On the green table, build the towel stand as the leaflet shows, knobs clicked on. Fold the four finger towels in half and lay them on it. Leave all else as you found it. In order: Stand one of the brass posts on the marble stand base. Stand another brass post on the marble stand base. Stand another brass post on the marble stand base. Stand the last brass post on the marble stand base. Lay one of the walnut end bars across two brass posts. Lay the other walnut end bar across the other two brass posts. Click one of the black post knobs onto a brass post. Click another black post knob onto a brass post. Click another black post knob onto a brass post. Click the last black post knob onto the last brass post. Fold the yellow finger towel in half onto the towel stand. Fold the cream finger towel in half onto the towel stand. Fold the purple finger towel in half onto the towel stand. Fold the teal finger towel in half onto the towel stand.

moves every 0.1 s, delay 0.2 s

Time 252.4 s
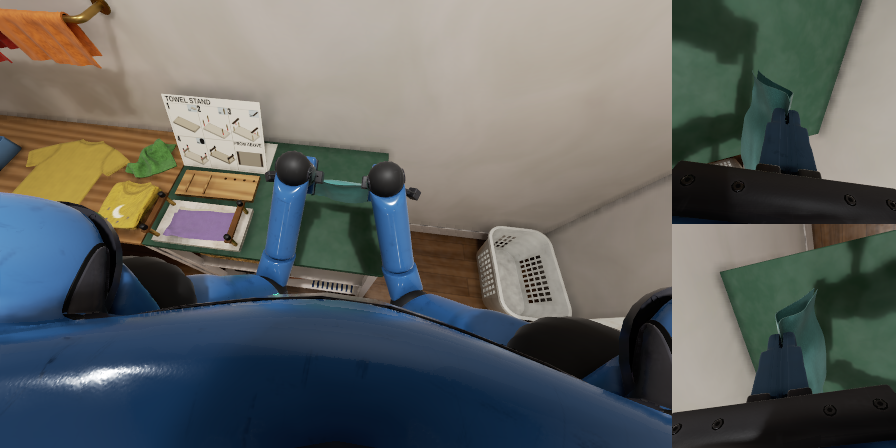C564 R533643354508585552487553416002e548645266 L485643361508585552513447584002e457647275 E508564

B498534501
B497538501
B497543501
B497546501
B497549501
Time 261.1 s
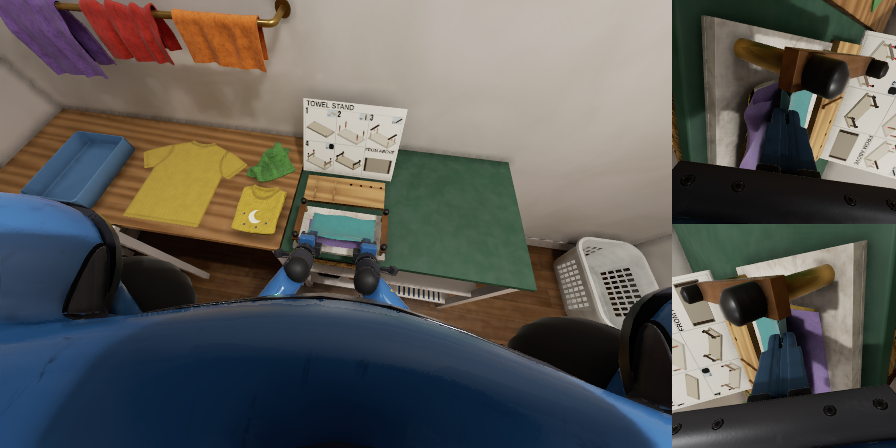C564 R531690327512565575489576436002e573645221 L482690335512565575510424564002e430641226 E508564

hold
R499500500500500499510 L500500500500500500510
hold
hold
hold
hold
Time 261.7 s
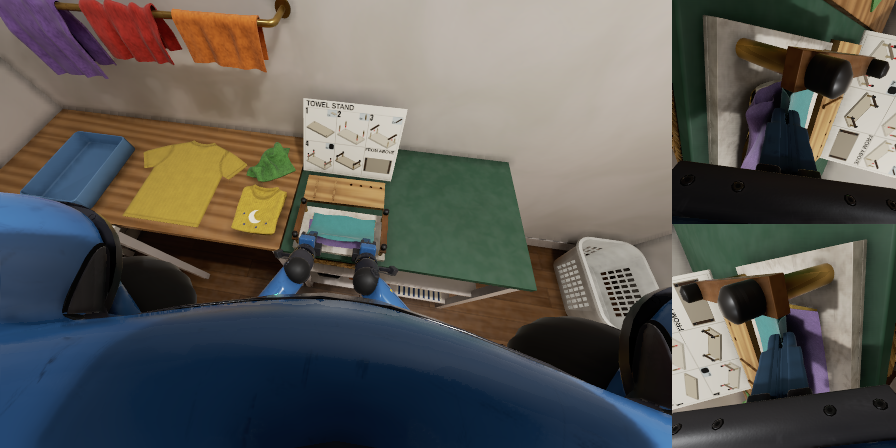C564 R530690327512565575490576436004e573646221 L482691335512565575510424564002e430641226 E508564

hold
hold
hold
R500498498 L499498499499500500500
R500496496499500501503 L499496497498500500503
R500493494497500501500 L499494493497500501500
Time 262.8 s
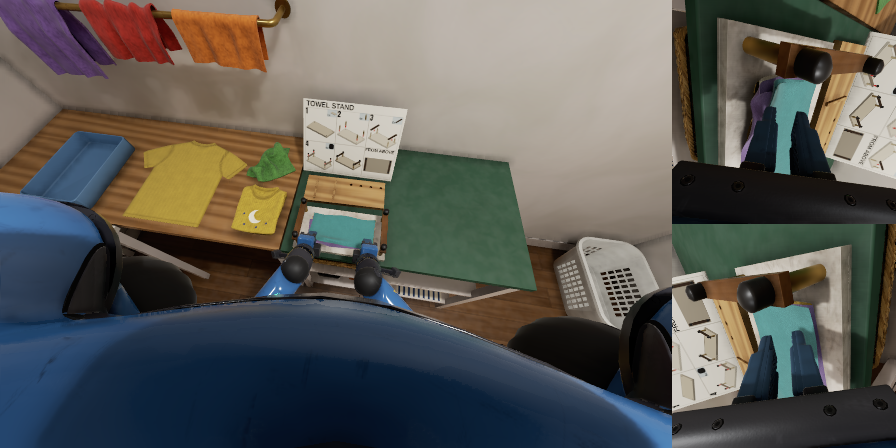C564 R530685322511572569489569429022e575645220 L482685330511572569511430571022e428641225 E508564

R499486494492500501500 L500486494491500502500
R499484497492500501510 L500484496492500502510
R500483499493500501500 L500482499493500501500
R500481501494500501511 L500482501493500501511
R500481501494501501500 L500481502494500501500
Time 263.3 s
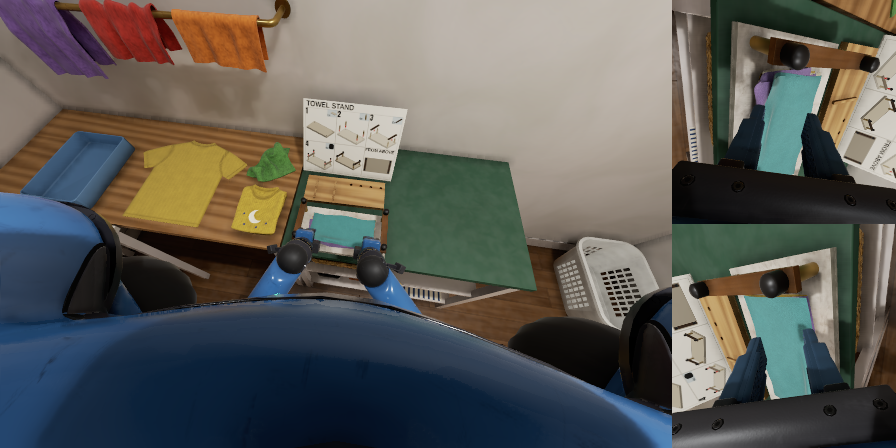C564 R529676319508582557487557419039e570646223 L481676327509582557513443581039e432643228 E508564

R501481501494501500507 L500481501494500501507
R501483501495500500500 L500483501495500501500
R500486502496500501503 L500486502496500501503
R499490501497500501500 L500490501497500500500
R500494500498500500500 L500494500498500500500
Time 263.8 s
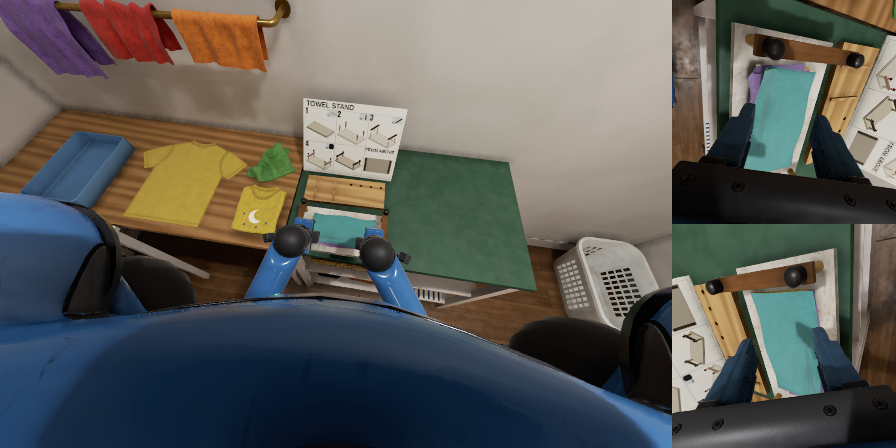C564 R529666320507588548486548414060e564648230 L481666327508588548514452586060e439646236 E508564

R500497500 L500497500
hold
hold
B496500500
B485500500
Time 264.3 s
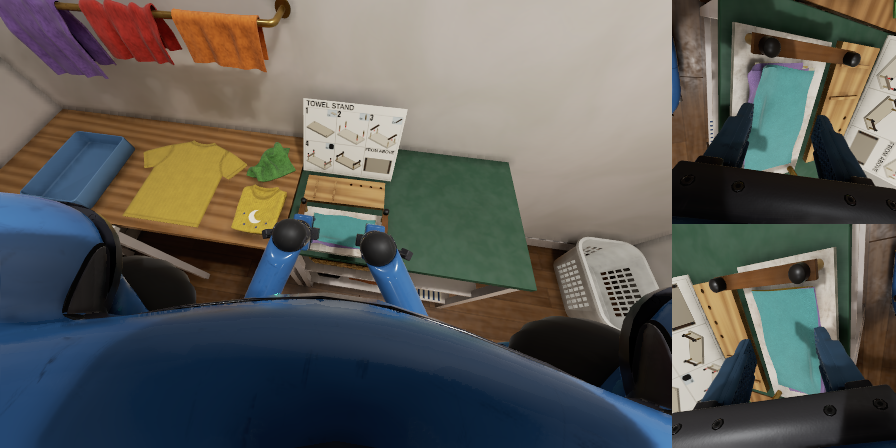C564 R529665320507588547486547413060e563649231 L481665327508588546514453587060e440647238 E508564

B470500500
B457500499
B449501499
B447501499
R500499499 B451500500
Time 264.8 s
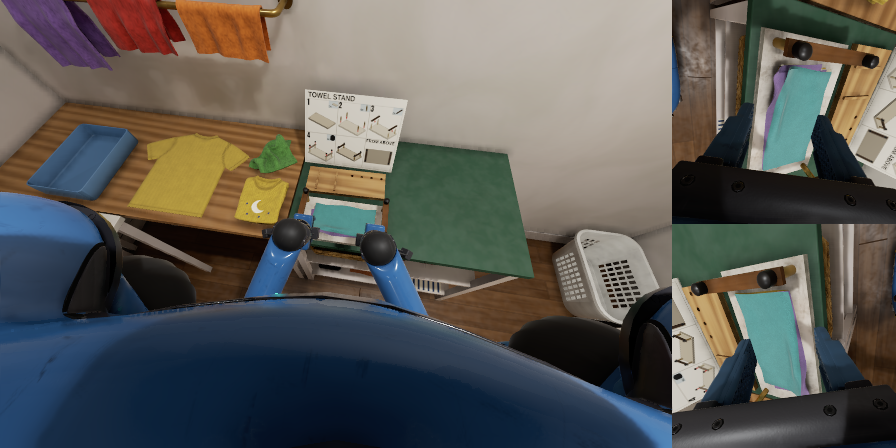C564 R529665320507588547486547413060e564649235 L481665328508588546514453587060e441647241 E508564

B461500500
B475500500
hold
hold
hold
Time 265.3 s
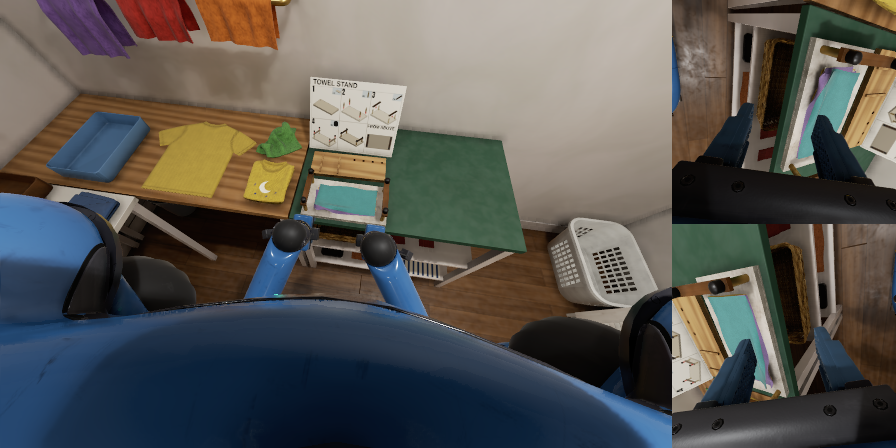C564 R530665320507588547486548413060e563649233 L481665328508588547514452587060e440647239 E508564

hold
hold
hold
hold
hold
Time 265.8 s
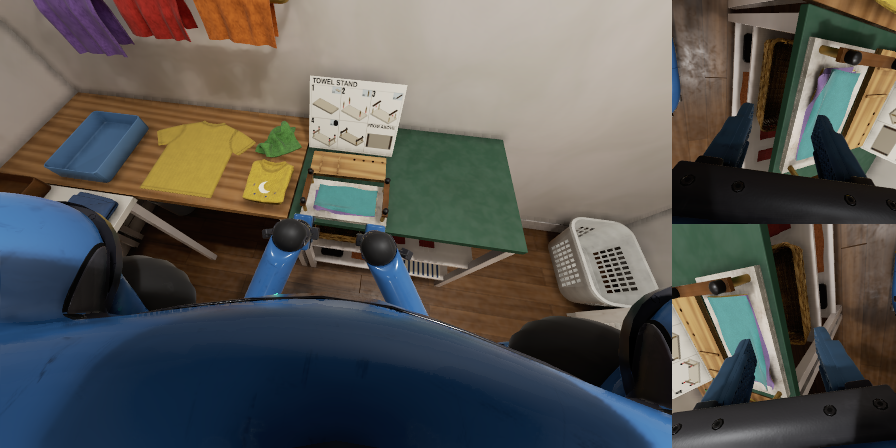C564 R530665320507588547486547413060e563649232 L481665328508588547514453587060e440647238 E508564

hold
hold
hold
hold
hold
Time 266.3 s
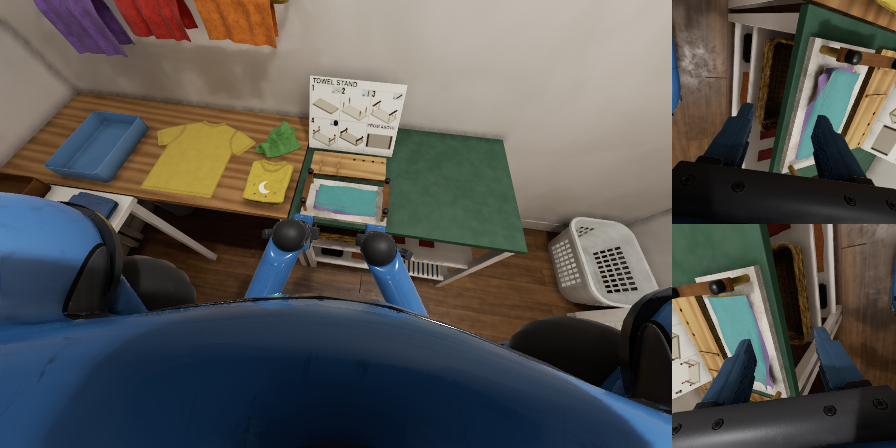C564 R530665320507588547486547413060e563648231 L481665327508588546514453587060e440647237 E508564

hold
hold
hold
hold
hold
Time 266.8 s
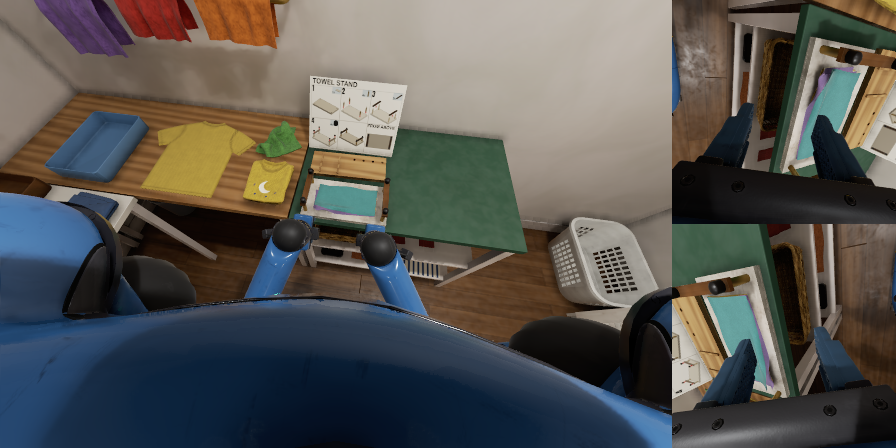C564 R530665320507588547486547413060e563648231 L481665327508588546514453587060e440647237 E508564

hold
hold
hold
hold
hold
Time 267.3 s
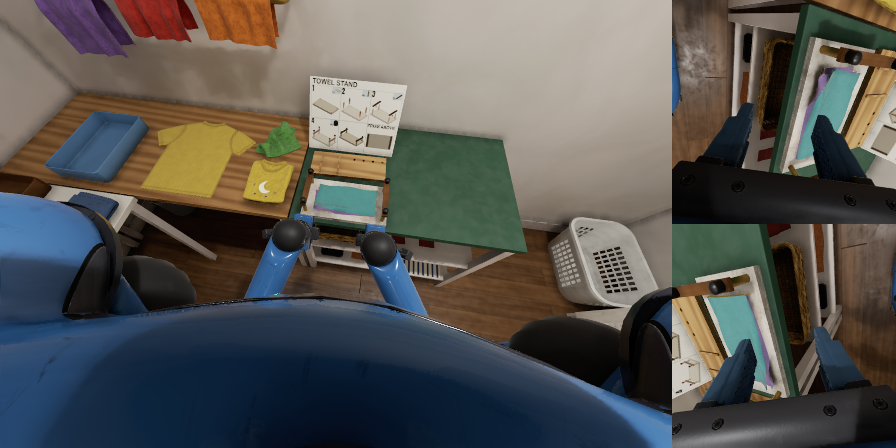C564 R530665320507588547486547413060e563648231 L481665327508588546514453587060e440647238 E508564

done
